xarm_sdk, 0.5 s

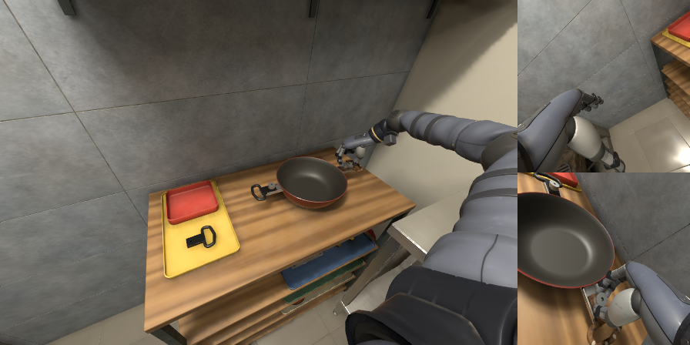R 496 -615 94, 0 0 -100, 83 56 0, 16, tips 15 31 124, 24 61 125, 7 62 125, -10 43 56, -22 42 51. L 351 447 257, 0 0 -100, -100 0 0, 96, tips 15 12 123, 21 -106 124, 4 -106 125, -13 -107 122, -28 -104 102. Base. Head -27 39. Camera 127 -39 528, 69 -35 -63, -45 -89 0
right.set_servo_cartesian([495.8, -615.1, 93.6, -179.8, -0.1, 124.1])
right.set_gripper_position(142)
right.move_thumb(15.1, 30.7, 124.1)
right.move_index(24.5, 61.0, 125.4)
right.move_middle(6.6, 62.5, 124.6)
right.move_ring(-10.2, 42.5, 55.9)
right.move_little(-21.8, 41.8, 51.0)
left.set_servo_cartesian([351.2, 447.0, 256.6, 180.0, -0.1, -90.0])
left.set_gripper_position(850)
left.move_thumb(15.0, 12.0, 123.1)
left.move_index(21.1, -105.7, 124.2)
left.move_middle(4.0, -106.2, 125.3)
left.move_ring(-12.6, -106.9, 121.5)
left.move_little(-28.2, -104.4, 102.2)
base.move(0.0, 0.0, 0.0)
head.move(-26.9, 39.0)

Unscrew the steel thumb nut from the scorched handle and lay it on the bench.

right.set_servo_cartesian([495.3, -614.3, 93.5, -179.7, 0.0, 99.8])
right.set_gripper_position(263)
right.move_thumb(14.9, 24.6, 123.8)
right.move_index(24.0, 70.0, 125.6)
right.move_middle(6.6, 70.5, 124.7)
right.move_ring(-10.2, 42.5, 57.9)
right.move_little(-21.3, 40.8, 53.0)
base.move(0.1, 0.0, 0.0)
